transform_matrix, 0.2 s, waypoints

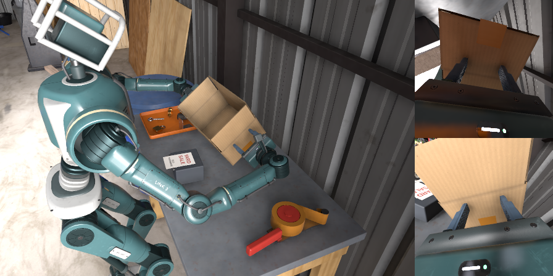R 537 -124 953, -6 99 -10, 82 11 56, 70. L 500 167 956, 21 -97 -11, 81 11 57, 70. Base. Camera 41 -947 1609, 32 76 -56, 92 -39 -1
right matrix: -0.566 0.823 -0.058 0.537 0.051 0.105 0.993 -0.124 0.823 0.559 -0.101 0.953; gripper: 0.070
left matrix: 0.543 0.814 0.208 0.500 0.212 0.107 -0.971 0.167 -0.813 0.571 -0.115 0.956; gripper: 0.070
base: 0.000 0.000 0.000

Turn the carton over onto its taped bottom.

right matrix: -0.422 0.903 -0.077 0.533 0.083 0.123 0.989 -0.116 0.903 0.411 -0.127 0.938
left matrix: 0.396 0.896 0.199 0.500 0.209 0.123 -0.970 0.159 -0.894 0.426 -0.139 0.944
